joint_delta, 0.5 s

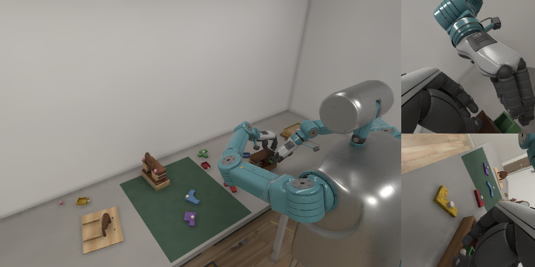R joints 79 61 -83 126 71 -44 -30, 457 -147 65, 39 0 -92, 3 100 1, 9, tips 15 29 124, 16 64 125, 6 43 74. L joints 82 4 -74 64 113 -54 -58, 509 -151 110, -6 -37 -93, 16 91 -37, 8, tips 15 -35 125, 21 -58 126, 4 -58 125. Torso joints 237. Base. Camera -165 763 844, 70 -50 -51, -58 -82 1

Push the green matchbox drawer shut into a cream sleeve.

R506487500467535502448491t501515497i502486497m500500498 L496498499495500499495507t499507501i500500500m500501501
